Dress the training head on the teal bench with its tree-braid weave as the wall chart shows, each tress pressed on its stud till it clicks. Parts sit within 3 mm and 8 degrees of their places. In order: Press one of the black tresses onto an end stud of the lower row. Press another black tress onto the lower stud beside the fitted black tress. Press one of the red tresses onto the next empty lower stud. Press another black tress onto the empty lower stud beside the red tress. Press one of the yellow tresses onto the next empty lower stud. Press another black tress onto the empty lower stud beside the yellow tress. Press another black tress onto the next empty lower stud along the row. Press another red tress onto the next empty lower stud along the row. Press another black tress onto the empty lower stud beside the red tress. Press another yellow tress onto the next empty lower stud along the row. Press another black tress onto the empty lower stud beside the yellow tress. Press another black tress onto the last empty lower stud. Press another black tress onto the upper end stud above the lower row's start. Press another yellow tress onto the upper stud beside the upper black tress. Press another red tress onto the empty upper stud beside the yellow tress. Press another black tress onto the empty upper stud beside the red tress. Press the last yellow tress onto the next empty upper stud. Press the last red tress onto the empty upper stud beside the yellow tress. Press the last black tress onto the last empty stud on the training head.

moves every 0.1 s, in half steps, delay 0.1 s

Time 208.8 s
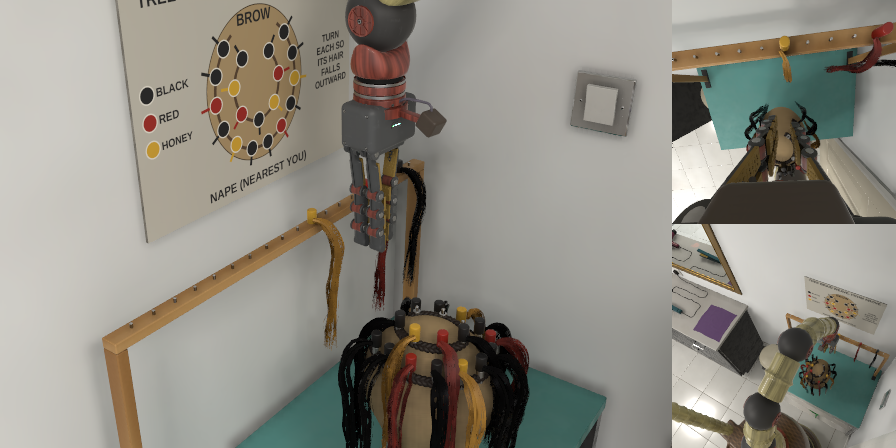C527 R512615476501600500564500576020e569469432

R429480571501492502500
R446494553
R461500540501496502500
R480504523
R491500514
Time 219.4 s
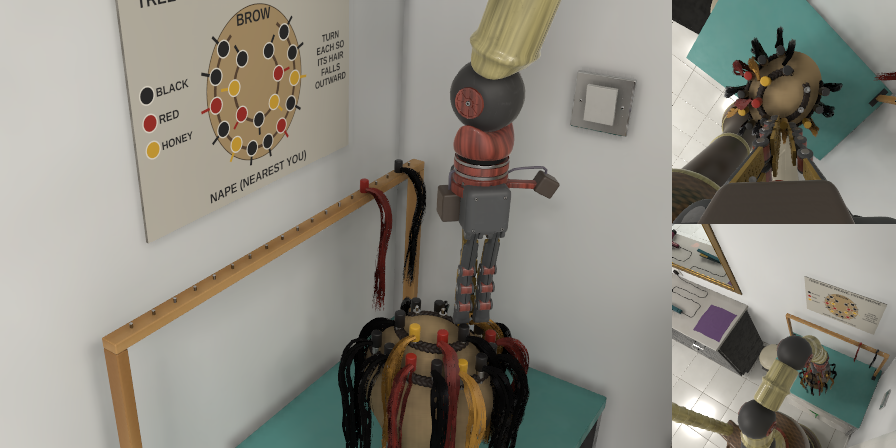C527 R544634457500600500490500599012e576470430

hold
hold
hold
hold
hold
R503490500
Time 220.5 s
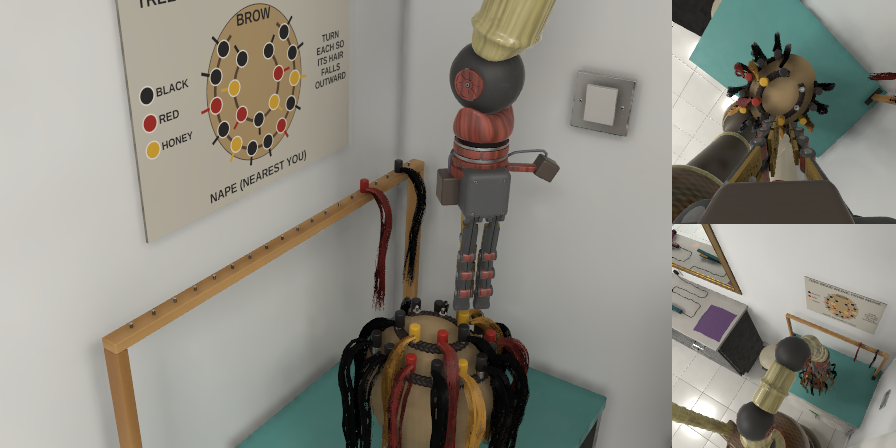C527 R543628459500600501491499600017e578466428

R463464583498524501500
R457466596500532500500
R454464605500538500500
R453462608501542502500
R453462608501544502500
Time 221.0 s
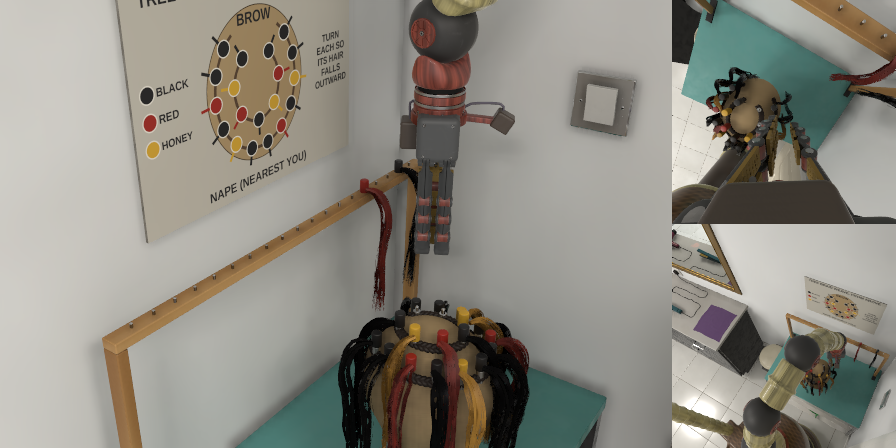C527 R532619481500600500516500599020e578467435

R453462608501544502500
R452464606503542500500
R454466602503538500500
R460476591501532502500
R466486580501524502500
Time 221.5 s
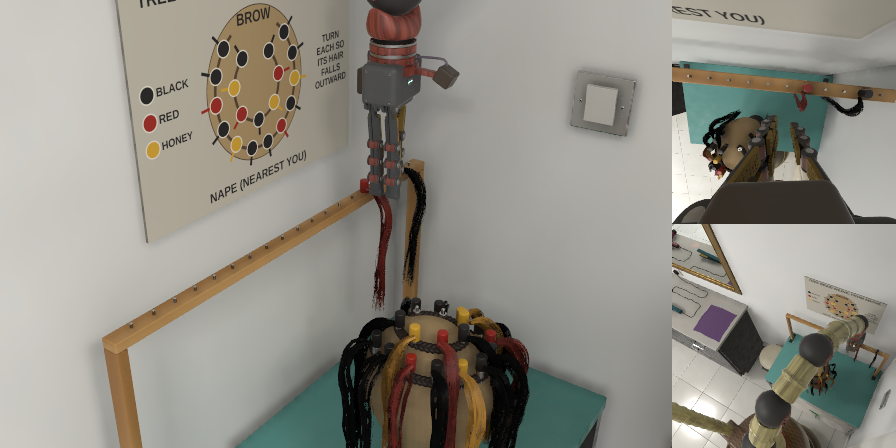C527 R519611508500600500550500586020e575475446

R475498562501516502500
R481502546501510502500
R490502525
R495500512
hold
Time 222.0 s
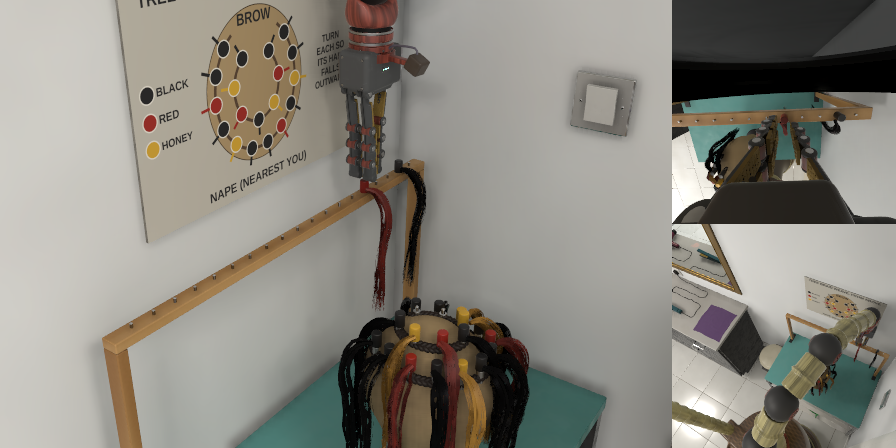C527 R513611521500600499559501580020e571484454

hold
hold
hold
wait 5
R503496497
hold
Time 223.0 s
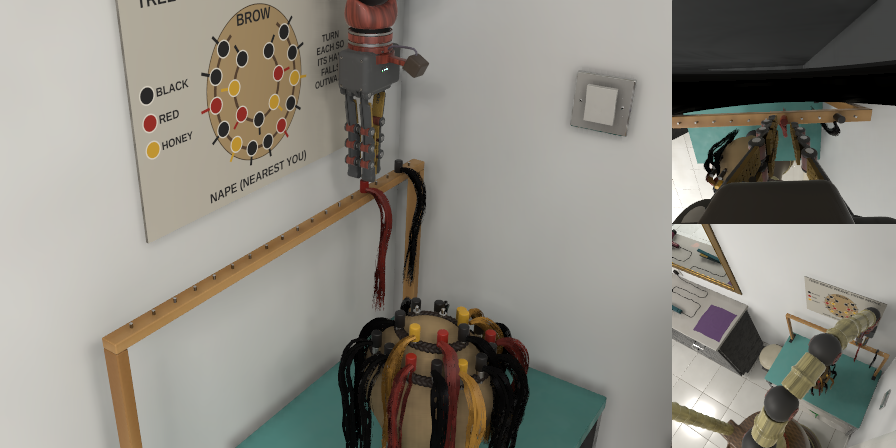C527 R513611521499600500559500581020e571484454

hold
R502496499
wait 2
R504502499
R504506499
R504510499
R502510499
R503512497
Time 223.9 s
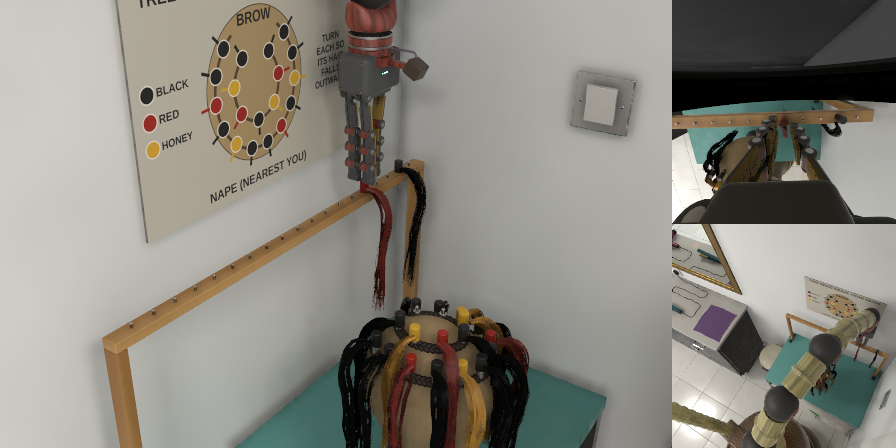C527 R513613521499600500559500581020e571485454

R503510497
hold
R503500500
R503496500500500500480
hold
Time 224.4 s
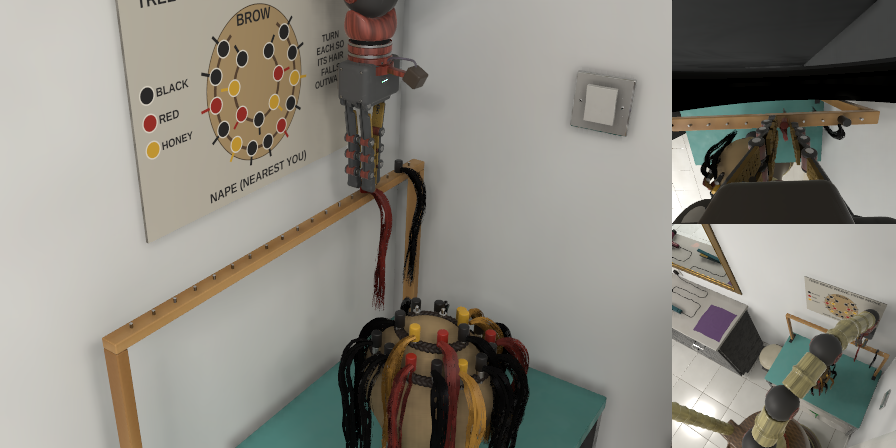C527 R513615521500600500559500581020e570487455

R502496499
hold
hold
hold
hold
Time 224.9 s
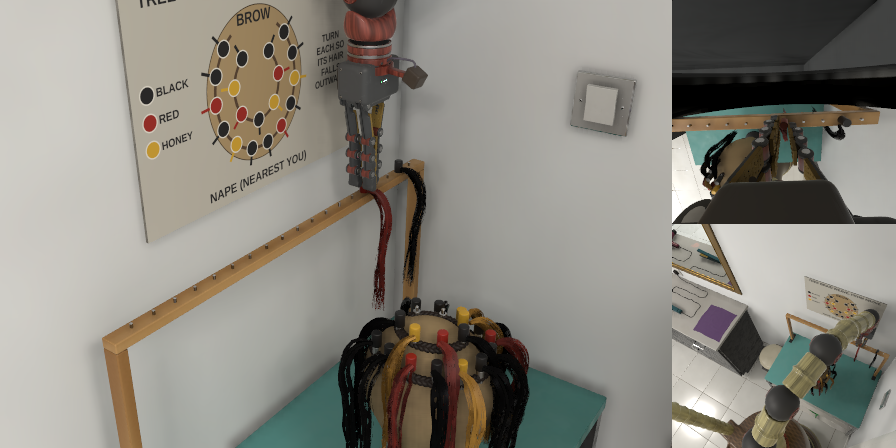C527 R513615521500600500559500581013e570487455

hold
hold
hold
hold
hold
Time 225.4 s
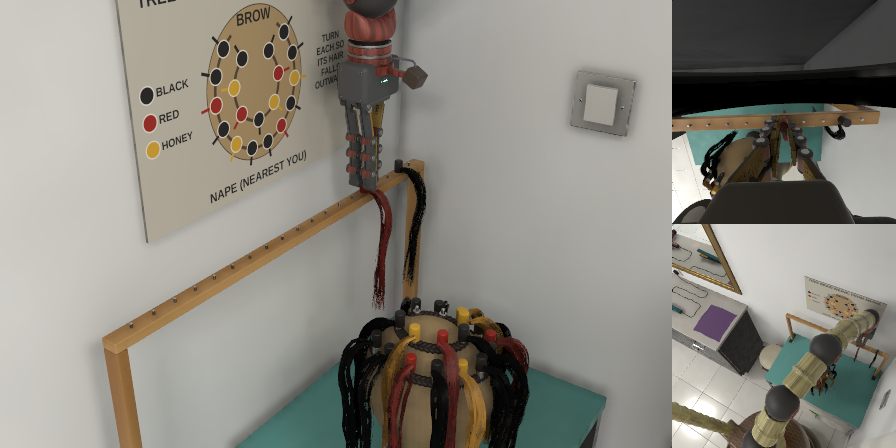C527 R513615521500600500559500581012e570487455

R504490499
R504482499
R509472495
R516466488
R534472472500498500500
R550484456500490500500
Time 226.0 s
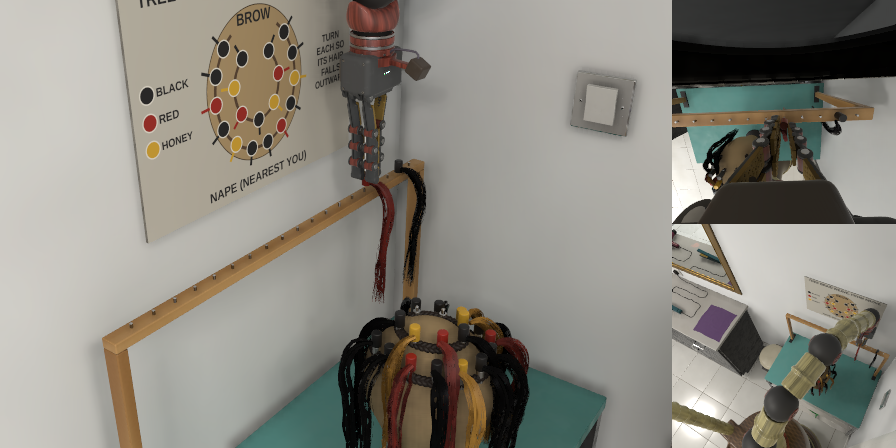C527 R514611520500600500559500581012e572483453

R552502435500462500500
R545514424499434498500
R537522417499416498500
R531524417499408498500
R534524417500406500500
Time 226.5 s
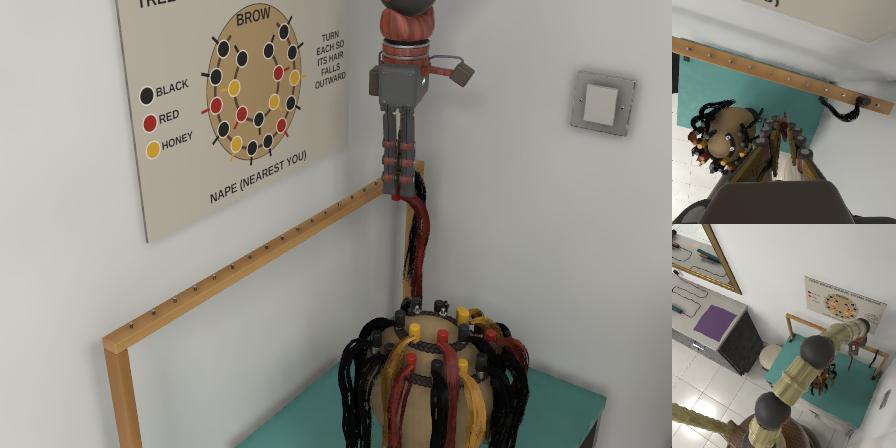C527 R525613504500600500524500597012e577473446

R539524418500406500500
R546524419499406498500
R550522421499406498500
R550524424499410498500
R544526426498416501500
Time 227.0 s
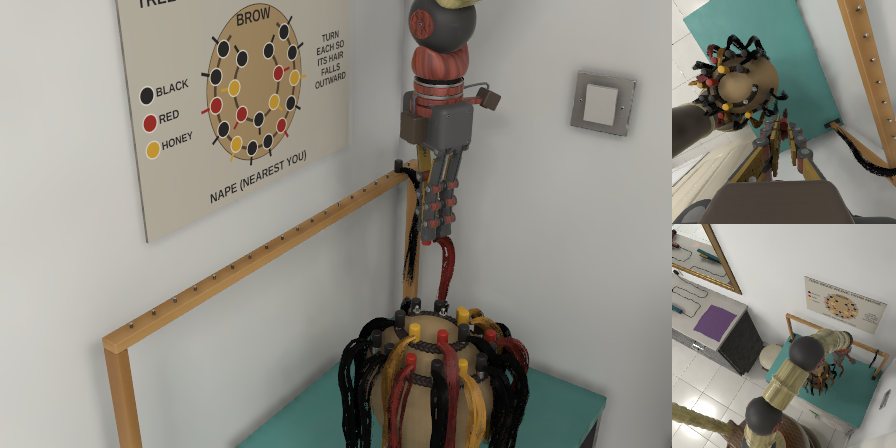C527 R535620484500600501445500583012e580468438

R520528429498438501500
R497528436500464500500
R483530451499484498500
R485528468499492498500
R493522483498496501500
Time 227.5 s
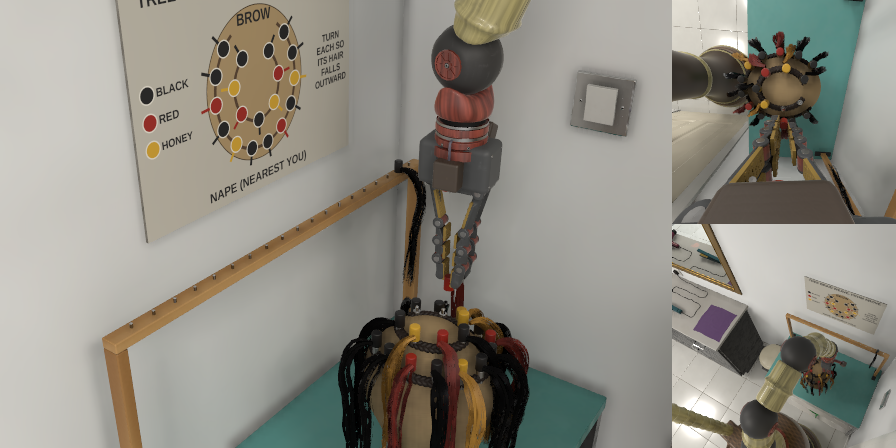C527 R538627468500600501413500549012e577468432

R501512492
R506504498
hold
R503498500
R500500500
